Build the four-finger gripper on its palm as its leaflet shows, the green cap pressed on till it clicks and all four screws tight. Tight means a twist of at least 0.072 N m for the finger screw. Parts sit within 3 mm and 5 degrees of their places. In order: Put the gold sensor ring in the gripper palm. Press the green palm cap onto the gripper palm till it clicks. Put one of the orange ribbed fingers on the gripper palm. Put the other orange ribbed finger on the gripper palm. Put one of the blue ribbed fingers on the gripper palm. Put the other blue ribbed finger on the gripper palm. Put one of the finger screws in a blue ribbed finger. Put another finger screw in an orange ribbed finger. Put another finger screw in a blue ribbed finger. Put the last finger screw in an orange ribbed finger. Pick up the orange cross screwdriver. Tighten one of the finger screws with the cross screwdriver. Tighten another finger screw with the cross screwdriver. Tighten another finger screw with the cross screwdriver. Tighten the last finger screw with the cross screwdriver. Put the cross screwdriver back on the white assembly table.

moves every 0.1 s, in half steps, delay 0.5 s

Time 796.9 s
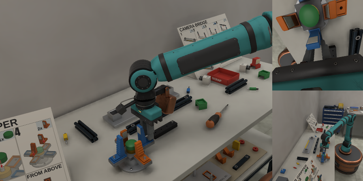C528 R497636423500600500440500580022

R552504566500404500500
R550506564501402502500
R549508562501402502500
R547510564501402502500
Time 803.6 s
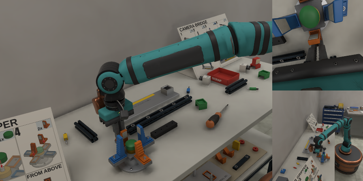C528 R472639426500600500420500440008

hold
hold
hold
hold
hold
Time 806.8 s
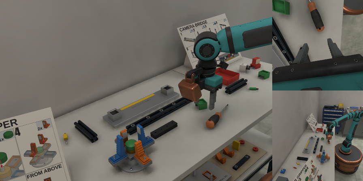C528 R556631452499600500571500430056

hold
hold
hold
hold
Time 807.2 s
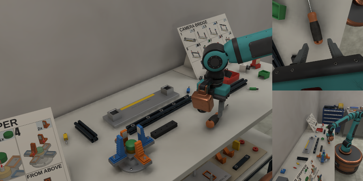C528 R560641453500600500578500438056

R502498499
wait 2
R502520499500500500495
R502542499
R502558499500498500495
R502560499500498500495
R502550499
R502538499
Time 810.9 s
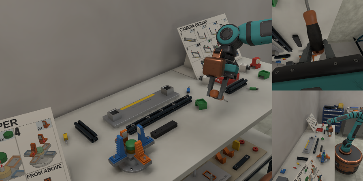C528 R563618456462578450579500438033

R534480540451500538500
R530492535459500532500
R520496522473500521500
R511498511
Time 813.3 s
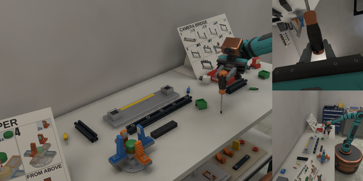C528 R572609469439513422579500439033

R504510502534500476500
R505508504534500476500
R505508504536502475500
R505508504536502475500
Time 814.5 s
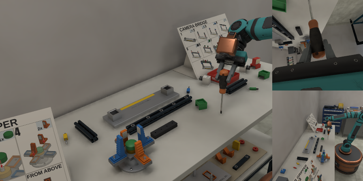C528 R574613471454566441579500439033

R506510505534500476500
R505510504534502476500
R505510504533502474500
R505510504533500474500
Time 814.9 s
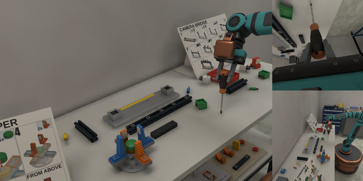C528 R575615472464581453579499439034

R505512503533500474500
R505510503534500476500
R505512504534500476500
R506510505533500474500
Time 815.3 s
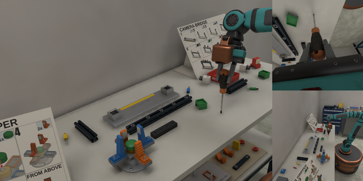C528 R575616472476592468579500438033

R505510503532500475508
R505508504524500482500
hold
R504506499506500495508
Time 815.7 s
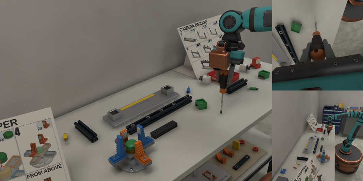C528 R576617473489598485579500438032

R502504499
hold
hold
hold
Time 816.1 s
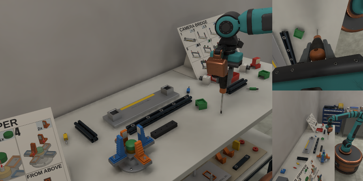C528 R577618474499600499579500439032

hold
R502504496500500500490
hold
hold
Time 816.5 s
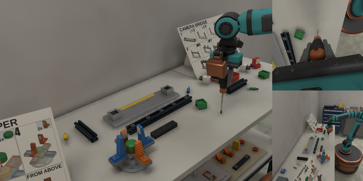C528 R577618474500600500579500439032

R502502499
R502496499
R502488499
R502474499
R500464497
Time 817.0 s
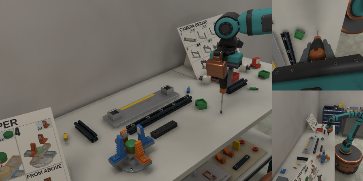C528 R577618474500600501579500439032

R500468497
hold
hold
hold
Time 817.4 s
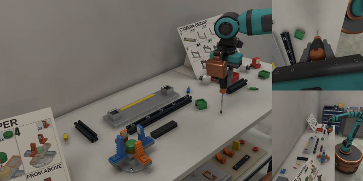C528 R577618474500600500579500439031

hold
hold
R502468499500490500500
R496438495500476500500
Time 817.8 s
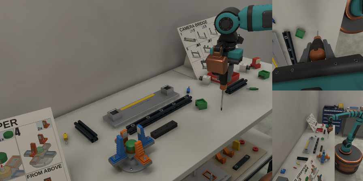C528 R577614474500600500579500439031

R469414479500456500500
R436410455500438500500
R396430433500420500500
R371452416500408500500
R356472405498398501500
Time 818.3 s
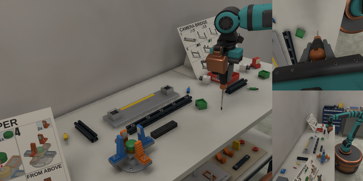C528 R577612474500600500580500440031

R352484400498392500500
R349490399498386500500
R348490398498384502500
R347492399498384502500
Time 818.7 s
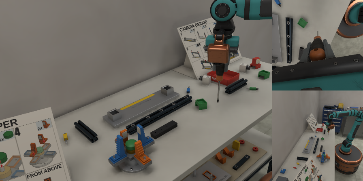C528 R566600468500600501595500470031

R348492398499388502500
R348492400499392502500
R350492400499400502500
R360498407499412501500
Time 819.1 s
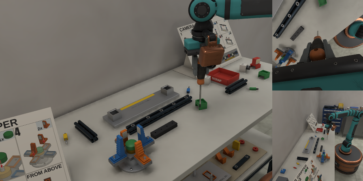C528 R543597453501600501596499527031

R374506416500428500500
R403520433500450500500
R430530450500470500500
R459526470499484503500
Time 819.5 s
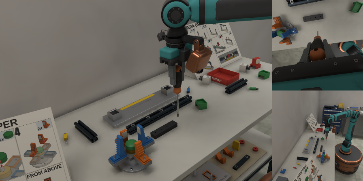C528 R520596438500600500565500576031

hold
hold
R501500498500500500500
R501498498
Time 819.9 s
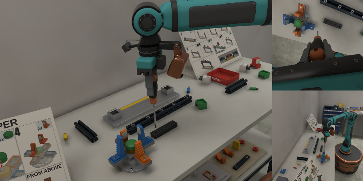C528 R500597425501600500532499595031

hold
hold
R502502499
R504506499
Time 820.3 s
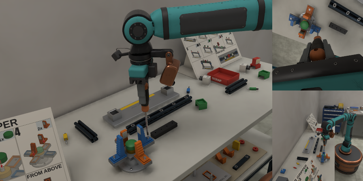C528 R497600423500600500527500596031

R504508501
R504508501
R502508501
R502506499500508500500
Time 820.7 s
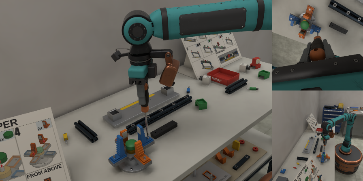C528 R496600422500600500528500596031

R502504499500544500500
R502504499500588500500
R503504501500622500500
R503504501498640501500
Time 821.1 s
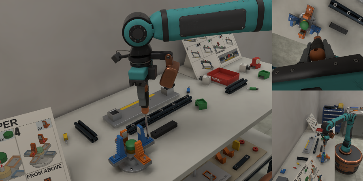C528 R497602422500600500528500596031

R503504500498648501500
R503504500499650501500
R504504500499650502500
R504504500499650502500
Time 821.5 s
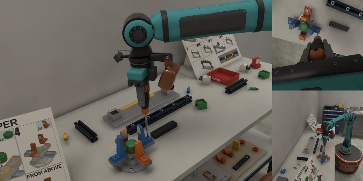C528 R496602422500600500551500586031

R504504499500650502500
R504502500500652502500
R504502499500652500500
R504502498498652501500
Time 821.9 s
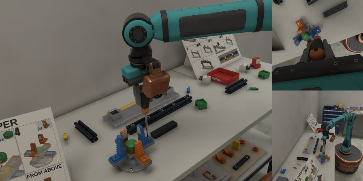C528 R497602423500600500597499525031

R503502498500650500500
R504502498502650501500
R504502498502650501500
R503502497501650503500
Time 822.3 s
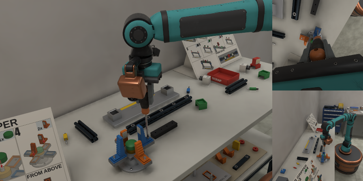C528 R497602423500600500585500448031

R502502498500650502500
R502502498500650500500
R501502498500650500500
R501502497500652500500
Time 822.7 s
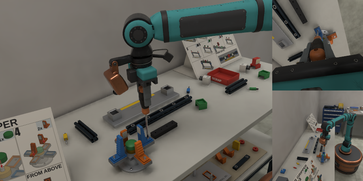C528 R497603423501600500522500402031

R500502497501652502500
R501502498500652500500
R501502498500650500500
R500502500500650500500
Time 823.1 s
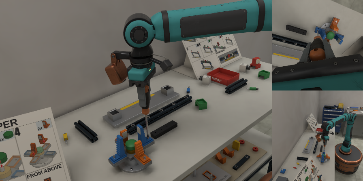C528 R497603422500600499445500417031

R500502500500650500500
R500502500500650500500
R500502500500650500500
R500502500500650500500
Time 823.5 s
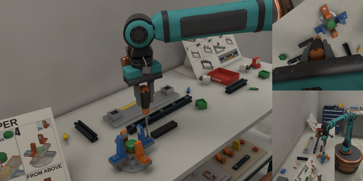C528 R497603422500600500402500482031

R500502500500630500500
R500502500500590500500
R503502499
hold
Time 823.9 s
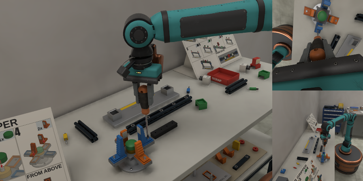C528 R497603422500600500419500558031

hold
hold
hold
R502494501
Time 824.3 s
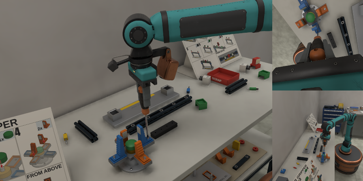C528 R496603422500600500470500595031

R502488499500492500500
R502486499500454500500
R504488499500412500500
R504492499500376500500
